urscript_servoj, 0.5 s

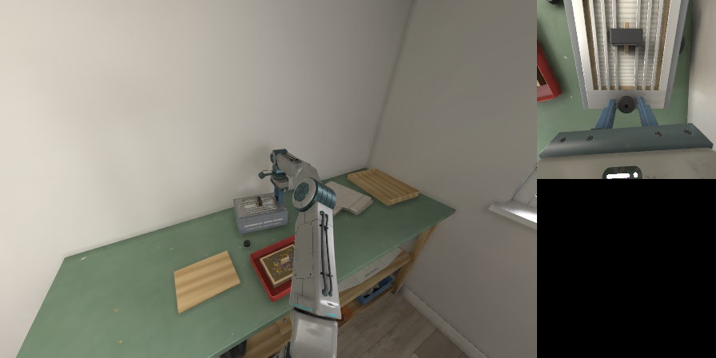R joints 43 59 42 49 -35 81 85, 667 -305 973, 0 0 -100, 99 -12 0, 38. Torso joints 496. Base. Camera 3 107 1532, 76 -41 -50, -47 -88 0
servoj([0.7423, 1.0302, 0.7303, 0.8586, -0.6171, 1.4209, 1.4817])
rq_move(167)
set_torso([0.496])
set_base([0.000, 0.000, 0.0000])

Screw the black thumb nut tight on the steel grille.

servoj([0.7908, 1.0766, 0.8975, 0.8537, -0.7620, 1.4656, 0.3797])
set_base([0.000, 0.000, -0.0001])
